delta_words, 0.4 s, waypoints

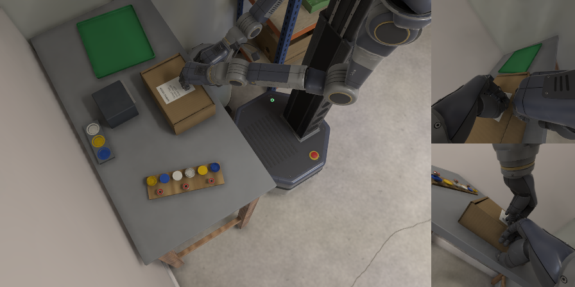R -45 1182 712, -37 90 -24, -75 -44 -50, 16, tips 15 31 124, 21 62 125, 4 62 125, -12 63 121, -28 65 110. L -94 1139 681, -27 95 17, 92 30 -24, 0, tips 15 -44 123, 22 -52 126, 4 -50 125, -12 -51 122, -27 -53 110. Base. Camera 2026, -1 93 36, 100 1 0

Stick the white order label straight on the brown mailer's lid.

R right 6 up 33 away 8 tipaway 0 open 37t500483500i500517500m499526499r500517500l500517500 L right 14 up 40 near 27 tipaway 0 open 30t500522501i500482500m500481500r500481501l499481500 B500500500
